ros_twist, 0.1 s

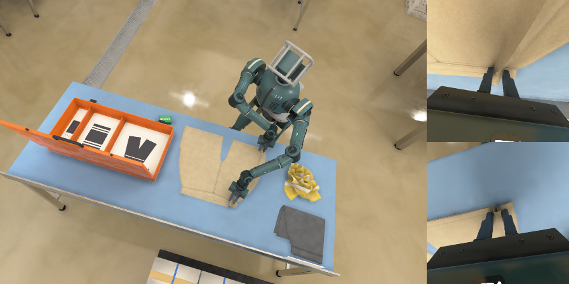R 279 199 16, 14 11 -98, -55 84 1, 22. L 693 325 18, 47 16 -87, -31 95 1, 22. Base. Camera 1261 451 1599, -41 -28 -87, -74 66 14

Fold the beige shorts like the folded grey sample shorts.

right_twist: {linear: {x: 0.011, y: -0.008, z: 0.000}, angular: {x: 0.00, y: 0.00, z: 0.00}}
right_gripper: {position: 0.018}
left_twist: {linear: {x: 0.003, y: -0.011, z: 0.005}, angular: {x: -0.03, y: 0.02, z: 0.00}}
left_gripper: {position: 0.019}
cmd_vel: {linear: {x: 0.000, y: 0.000}, angular: {z: 0.00}}
